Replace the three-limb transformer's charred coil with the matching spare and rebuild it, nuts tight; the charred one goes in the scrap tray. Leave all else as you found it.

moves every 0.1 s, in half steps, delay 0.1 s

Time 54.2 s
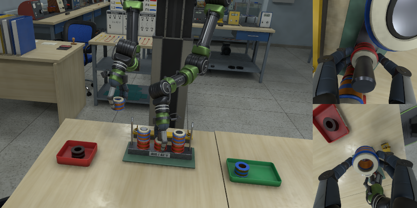C525 R465626529500600500544500590050t500466645i512534647m488534647e472607623 L514665512500600500521500402052t500535646i512467647m488466647e558600601

L500464502t500503500i500497500m500497500
L500430502t500504500i500496500m500496500
L502396502t500507500i500493500m500494500
R506496502 L504374502
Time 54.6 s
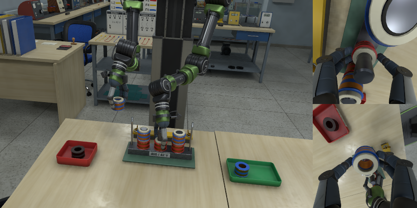C525 R465626529500600500544500590050t500466645i512534647m488534647e472607623 L514659512500600499521499402059t500538646i512463647m488463647e558600602

R532494493 L514364504
R563494482500498500500 L532366505t500501500m500498500
R595494469 L566390506
R617494462500496500500 L598422507502498500500
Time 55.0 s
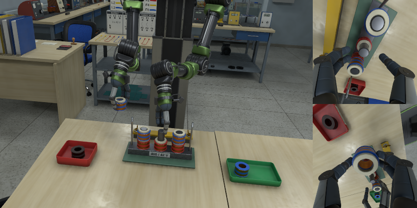C525 R470626527500600500543500590050t500466645i512534647m488534647e474606620 L516638512500600499521499402068t500543646i512458647m488459647e559600601

R629494459 L626456508
R633494459 L638482509502496500500
R633496459500498500500 L644494509
R631500459 L640500509500496500500
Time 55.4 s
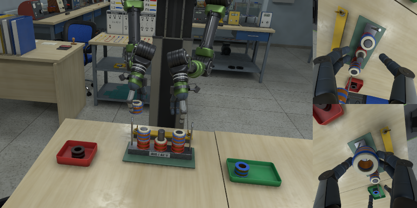C525 R488626521500600500542500591050t500466645i512534647m488534647e479604615 L533630513500600500522500402068t500543646i512458647m488458647e566603604

R625516462500496500500 L624500508
R611536464 L600500506
R577562477 L564500506500498498500
R544576488
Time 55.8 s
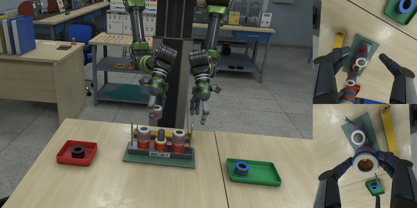C525 R508628514499600501540500591050t500466645i512534647m488534647e487600607 L554630514499600500524500403068t500543646i512458647m488458647e574605609

R516572497498500498500
R502556502
R498544502
R498540504
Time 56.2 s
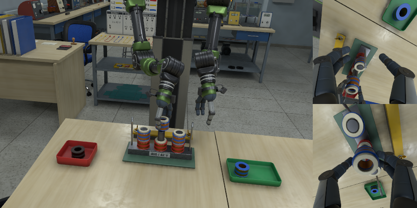C525 R514641512500600500540500592050t500466645i512534647m488534647e489600608 L558631514500600500524500403068t500543646i512458647m488458647e575606610

R498546502 L500498502
R500552502
R500550502
R500542502
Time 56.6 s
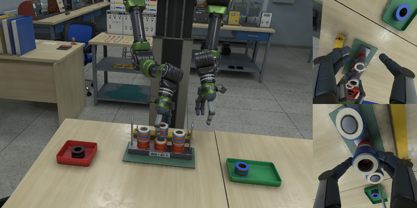C525 R514649512500600500540500592050t500466645i512534647m488534647e488600608 L558631514500600500525500403068t500543646i512458647m488458647e575606609

R500526502
hold
hold
hold
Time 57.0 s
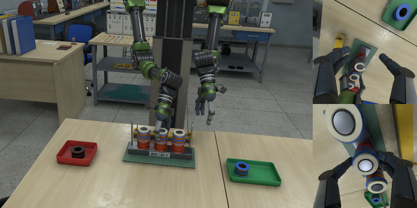C525 R514654512500600500540500592050t500466645i512534647m488534647e488600609 L558631514500600500525500403068t500543646i512458647m488458647e575606609

R500500502t500508498i500493499m500493499
Rt500503500i500497500m500498500
Rt500499500i500501500m500501500
R500494502t500498500i500502500m500502500
R500470502t500497500i500503500m500503500
R498440504t500496500i500504500m500504500
R493418518500496500500t500493500i500507500m500506500
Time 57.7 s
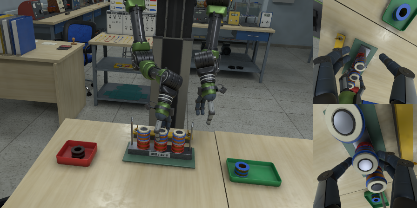C525 R514652512500600500540500592056t500463645i512537647m488536647e488600609 L558631514500600500525500403068t500543646i512458647m488458647e575606609

R483414537500492500500i500505500 L496498506500502500500
R468440567502484500500 L485496529500508500500
R457476592502478500500 L468498553500516500500
R450510606504474500500 L453508578500524500500
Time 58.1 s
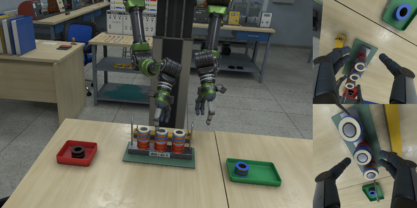C525 R512640517500600500537500593067t500457645i512542647m488541647e487602612 L557631515500600500523500403068t500543646i512458647m488458647e575606610

R448534610504474500500 L443524592502528500500
R452554604502476500500 L443548594502530500500
R455572596502478500500 L447570586502528500500
R461586585502480500500 L457590574502524502500
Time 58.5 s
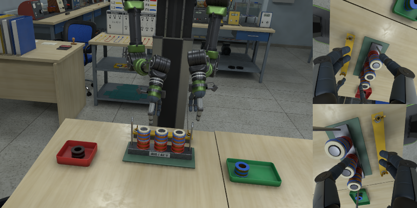C525 R504644534500600501523499597068t500457645i512542647m488541647e479608629 L549634528500600501509501400068t500543646i512458647m488458647e576609621

R467592575502482500500 L462604563502520502500
R472584561502486500500 L466610555502516502500
R478568549500490500500 L468608553502516500500
R485542531500494500500 L474594545502514500500
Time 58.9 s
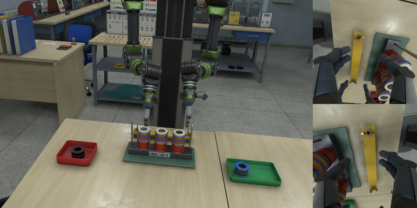C525 R497659547500600502512498599068t500457645i512542647m488541647e473610646 L542652540500600502496502400068t500543646i512458647m488458647e581610634

L479574537
R498506506 L489546522500506502500
L494524512
hold
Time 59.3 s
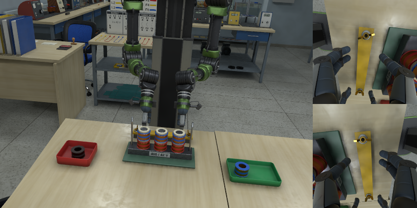C525 R496663550500600502510498599068t500457645i512542647m488541647e472610648 L538663546501600503490503400068t500543646i512458647m488458647e582610637

hold
hold
L500498502
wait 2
R500520504t500505500i500495500m500495500 L500518504t500495500i500505500m500505500
R500538506 L500538506
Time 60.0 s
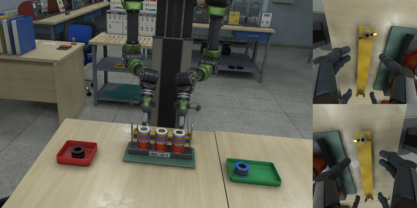C525 R496663550500600502510498599068t500457645i512542647m488541647e472610648 L538664546500600502490502401068t500543646i512458647m488458647e582610637

R500554506t500505500i500495500m500495500 L502554506t500495500m500505500
R502558504t500505500i500495500m500495500 L502558504t500495500i500505500m500505500
R500556502t500505500i500495500m500495500 L500556502t500495500i500505500m500505500
R500550502t500505500i500495500m500495500 L500550502t500495500i500505500m500505500
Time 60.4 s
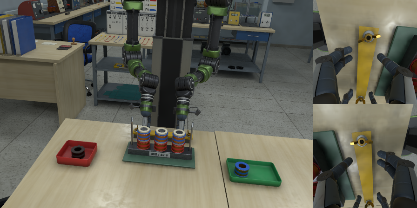C525 R496672550500600503510497599055t500463646i512536647m488535647e472610648 L538672546500600503490503401055t500537646i512464647m488464647e583610637

R500534502t500505500i500495500m500495500 L500534502t500495500i500506500m500505500
Rt500505500i500495500m500495500 Lt500495500i500506500m500505500
Rt500505500i500495500m500495500 Lt500495500i500506500m500506500
Rt500505500i500495500m500494500 Lt500495500i500506500m500506500
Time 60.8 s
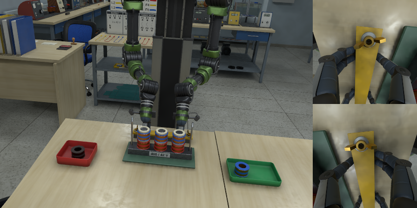C525 R496677550500600502510498599044t500469646i512530647m488530647e472610648 L538677546500600502490502401044t500532646i512470647m488470647e582610637

Rt500505500i500495500m500494500 L500504504t500495500i500506500m500506500
Rt500505500i500495500m500494500 Lt500495500i500506500m500506500
Rt500505500i500495500m500494500 Lt500495500i500506500m500506500
Rt500505500i500495500m500494500 Lt500495500i500506500m500506500
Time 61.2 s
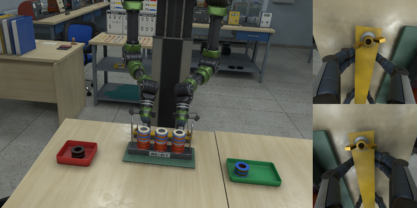C525 R496677550500600502510498599035t500473646i512525647m488524647e472610648 L538677546500600502490502401035t500529646i512476647m488476647e582610637

Rt500505500i500495500m500499500 Lt500494500i500501500m500501500
Rt500501500i500495500 Lt500494500i500501499
Rt500505499i500497499m500495499 Lt500499500i500503499m500503499
Rt500513495i500491496m500488496 Lt500492497i500510497m500510497
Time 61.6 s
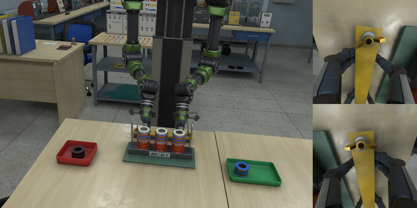C525 R496677550500600502510498599029t500475646i512521647m488522647e472610648 L538677546500600502490501401030t500525646i512478647m488478647e582610637

Rt500521492i500485494m500482494 Lt500484494i500516495m500516495
R500500502t500522491i500484494m500482493 L502502504t500478491i500520493m500519493
R500488502 L502490502t500479492
R500472502 L502474502t500480492
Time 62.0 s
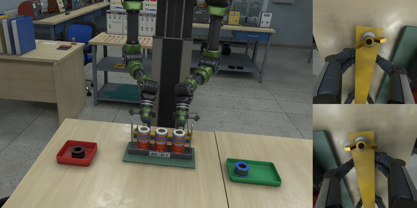C525 R496677550500600502510498599026t500477645i512520646m488520647e472610648 L538678546500600502490502401026t500523645i512480647m488480647e582610637

R500450502 L500452502
R500426500t500520492 L500426502
R500400502 L500400502
R500376502 L500374502
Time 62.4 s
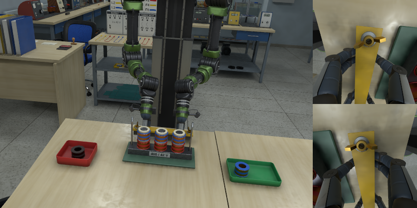C525 R496669550500600503510497599026t500477645i512520646m488520647e472610649 L538669546500600503490503401026t500523645i512480647m488480647e583610638

R500364500 L500364502
R500362500 L500360500
R500364496 L500364498
R498366490 L500368490
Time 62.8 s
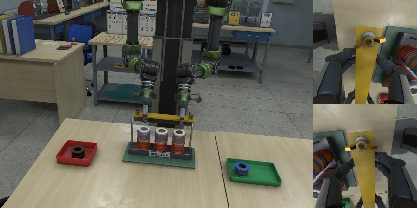C525 R496651550500600502510498599026t500477645i512520646m488520647e472610648 L538651546500600502490502401026t500523645i512480647m488480647e582610637

R497374472 L497376472
R494388452 L496388452
R493414426502500500500 L493414426
R491438408 L491440408
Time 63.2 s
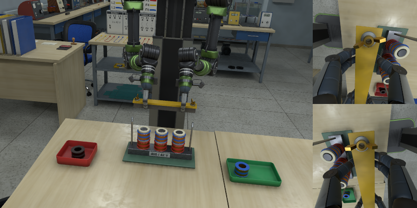C525 R496632545500600502510498599026t500477645i512520646m488520647e475610640 L538632541500600502490502401026t500523645i512480647m488480647e578610629

R488464396 L490464396502500500500
R488480390 L490480390
R488488394500500500500 L488488394
R489492402 L491494402
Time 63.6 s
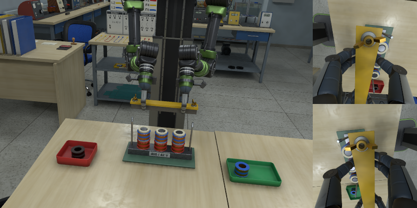C525 R494627526500600504510496599026t500477645i512520646m488520647e479605619 L536628522500600504490504401026t500523645i512480647m488480647e570605610

R491504426 L493504426
R494512452 L496512452
R497512478 L497512478
hold
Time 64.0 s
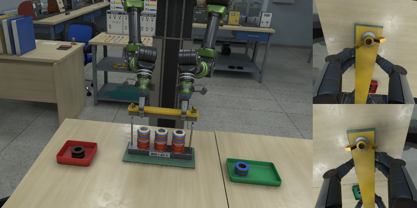C525 R493630515500600504510496599026t500477645i512520646m488520647e479603611 L535630511500600504490504401026t500523645i512480647m488480647e568602602

hold
R500494504 L500494504500500500500
hold
hold
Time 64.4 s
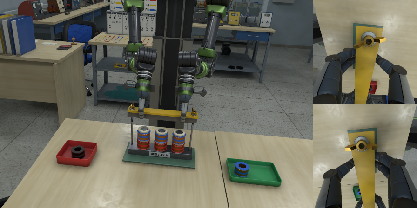C525 R493630515500600504510496599026t500477645i512520646m488520647e479603611 L534630511500600504490504401026t500523645i512480647m488480647e568602602

hold
R500494504 L502494504
R500498504500500498500 L502498506
R500502504 L500502506498500498500
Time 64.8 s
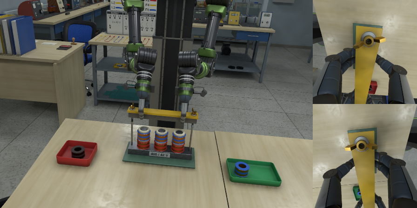C525 R493631515500600504510496599026t500477645i512520646m488520647e479603611 L535631511500600504490504401026t500523645i512480647m488480647e568602602

R500502504 L500502504
R500502502 L500502504
R500500502 L500500502500500500500
R500502504 L500500504
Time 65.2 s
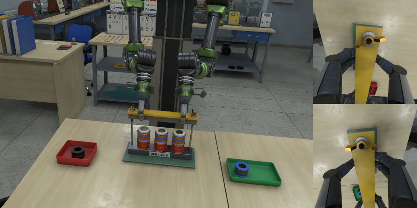C525 R493632515501600504510496599026t500477645i512520646m488520647e479603611 L535633511501600504490504401026t500523645i512480647m488480647e568603603

R500502504 L500502504
R500504504 L500504504
R500506504 L500506504
R500506504 L500506502
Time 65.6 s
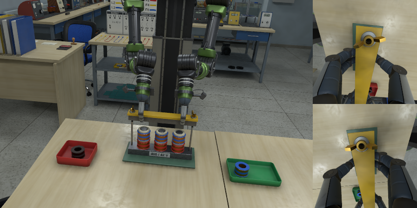C525 R493634515501600504510496599026t500477645i512520646m488520647e479603612 L535634511501600504490504401026t500523645i512480647m488480647e568603603

R500506502 L502506502
R500506502 L502506504
R500508504 L502506504
R500506504 L500506504
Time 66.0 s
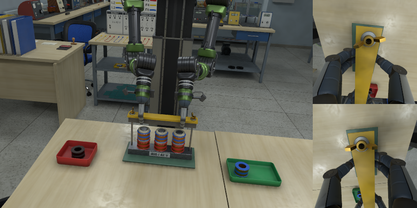C525 R493637515501600504510496599026t500477645i512520646m488520647e479603613 L535637511501600504490504401026t500523645i512480647m488480647e568603604

R500504504 L500504504
R500502504 L500502504
R500500504 L500500504
R500500504 L500500504
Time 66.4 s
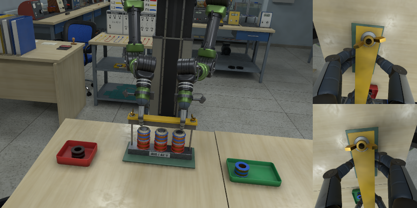C525 R493638515501600504510496599026t500477645i512520646m488520647e479603613 L535639511501600504490504401026t500523645i512480647m488480647e568603604

R500500502 L500500504
L502500504
R500496502
hold
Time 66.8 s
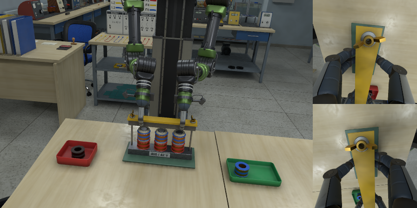C525 R493640515501600504510496599026t500477645i512520646m488520647e479604613 L535640511501600504490504401026t500523645i512480647m488480647e569603605

L500492502
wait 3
R500492506
L500492504500502500500
R500496506 L500494504
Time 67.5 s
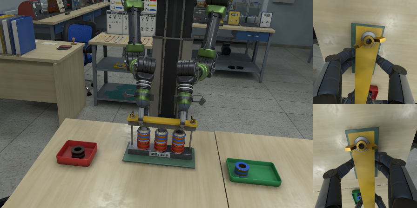C525 R493640515501600504510496599026t500477645i512520646m488520647e479604614 L534640511501600504490504401026t500523645i512480647m488480647e569603604

R500498504 L500498504
R500500504 L500500504
R500498504 L500500504
R500498504 L500500504
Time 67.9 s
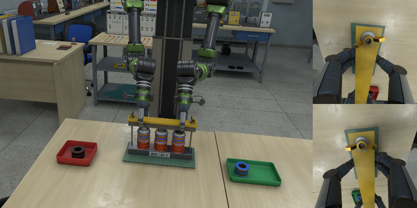C525 R493641515501600504510496599026t500477645i512520646m488520647e479604614 L534641511501600504489504401026t500523645i512480647m488480647e569603605

R500500504 L500500504
R500502504 L502502504
R500502504 L502502502
R500502504 L502502502
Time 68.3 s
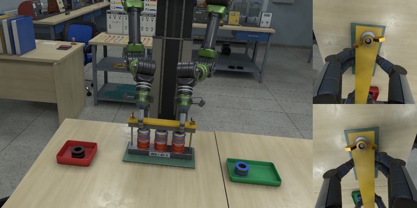C525 R493642515501600504510496599026t500477645i512520646m488520647e478604614 L535643511501600504489504401026t500523645i512480647m488480647e569604605

R500504504 L500502502
R500504504 L500502504
R500504504 L500502504
R500504504 L500504504
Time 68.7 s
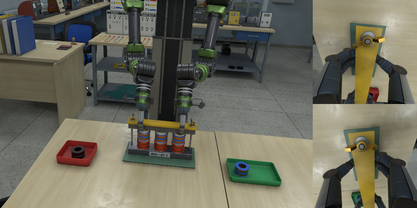C525 R493644515501600504510496599026t500477645i512520646m488520647e478604615 L535644511501600504489504401026t500523645i512480647m488480647e569604605

R500504504 L500504502
hold
hold
hold
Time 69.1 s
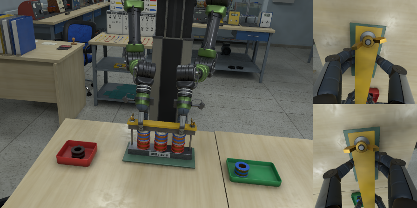C525 R493645515501600504510496599026t500477645i512520646m488520647e478604615 L534645511501600504489504401026t500523645i512480647m488480647e569604605

R500492502 L500492502
hold
hold
Lt500481493i500519492
R500490504 L500490504
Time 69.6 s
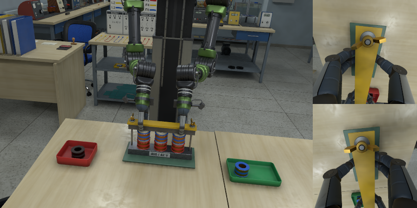C525 R493645515501600504510496599026t500477645i512521646m488520647e478604615 L534645511501600504489504401026t500523645i512480647m488480647e569604605

hold
hold
hold
L500490504
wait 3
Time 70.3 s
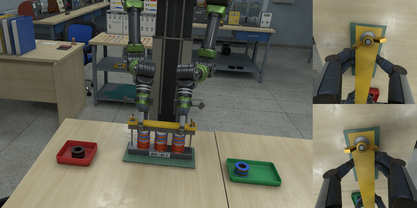C525 R492644515501600504510496599026t500477645i512520646m488520647e478604615 L534645511501600504489504401026t500523645i512480647m488480647e569604605

hold
R500502504t500511497i500491497m500490497 L500504502t500489497i500511497m500510497
R500506504t500501500i500499500m500499500 L502508502t500499500i500501500m500501500
R500506504t500499500i500501500m500501500 Lt500501500i500499500m500499500
Rt500498500i500503500m500503500 Lt500503500i500497500m500497500
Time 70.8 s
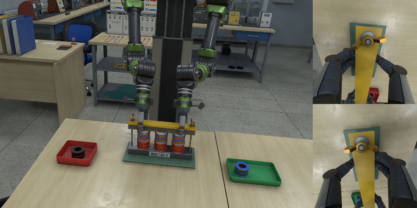C525 R493645516501600503510496599029t500475645i512521647m488521647e478604615 L534645511501600504489504401029t500525645i512479647m488479647e569604605

R500506502t500497500i500504500m500504500 Lt500503500i500496500m500496500
R500500500t500494500i500508500m500509500 L500500502t500507500i500490500m500491500
R500476500t500490500i500509500m500512500 L500474502498500500500t500509500i500490499m500488500
R500450502498502502500t500491500m500512500 L504448502498498500500t500507500i500493499m500487500
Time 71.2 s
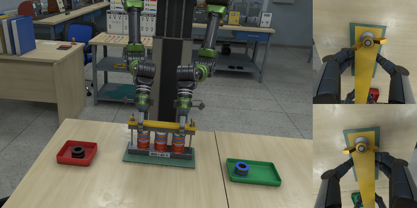C525 R492645515501600504510496599042t500469645i512528647m488528647e478604615 L535645511501600504489504401043t500532645i512471647m488472647e569604605

R500436502496508502500t500497500m500505500 L524434497496492500500t500501501m500494500
R498440506496516502500t500501500m500501500 L548442494496484500500t500499500m500499500
R496458508496528500500m500498500 L568462496496476500500m500502500
R496474508496536500500 L578480499498468500500
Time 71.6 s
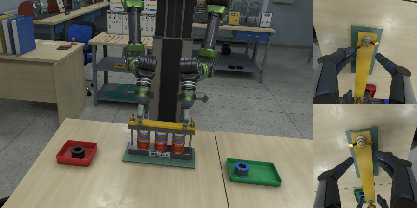C525 R492636516501600502517498598049t500466645i512532647m488533647e479604614 L540636510500600502496502400049t500533645i512468646m488467647e570604605

R494488510498542502500 L568490512498460500500
R492494512498542502500 L551496524498458500500
R487494516498534502500 L521496533498464500500
R479494521498522500500 L497496530498474498500
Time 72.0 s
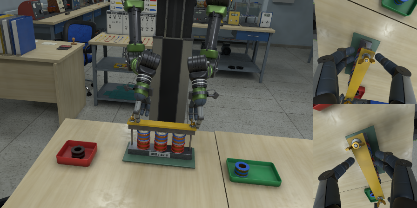C525 R491634517500600500539500592048t500467645i512532647m488532647e480604614 L550635513499600501518501402048t500533645i512468646m488467647e573605608

R472494513 L482494513
R468496501 L476496495
R460498499 L463498485500498500500
R452500508 L454500490
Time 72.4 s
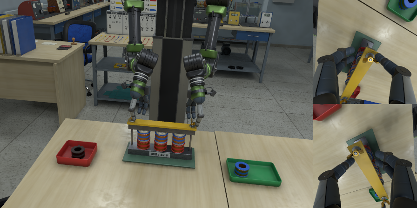C525 R486634518501600500543500590047t500467645i512532647m488532647e478604615 L546634513500600500524500403048t500532645i512468646m488467647e571605607

R453500534 L444500512
R464500557 L447498540t500501501
R494498568 L470498563
R528498561 L502498572
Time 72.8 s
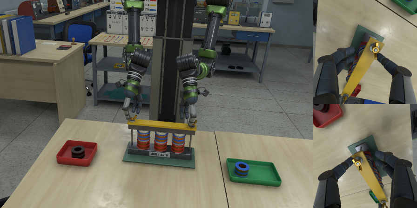C525 R480634524500600500543500590050t500465645i512532647m488532647e476606622 L538634517500600500524500403051t500536646i512468646m488467647e569605609

R557498532t500502500 L540498553t500497500
R570498496 L565500524t500496499
R557500458t500503500 L567500482t500496499
R532500435t500503500 L552502450t500497499
